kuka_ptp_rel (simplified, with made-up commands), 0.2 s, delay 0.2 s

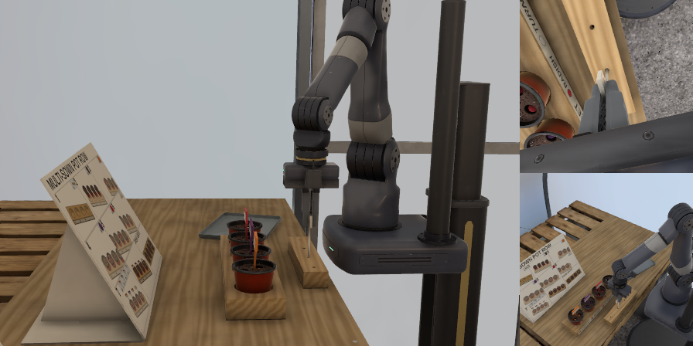R joints -52 18 109 1 53 143, 266 266 115, -1 1 -100, -100 3 1, 4. Torso joints 514. Base. Camera 501 1541 447, -10 -98 -18, -100 10 2

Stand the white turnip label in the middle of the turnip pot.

PTP_REL {A1 5.76, A2 -1.97, A3 -3.55, A4 -0.51, A5 5.99, A6 -6.02}
GRIP(0.0)
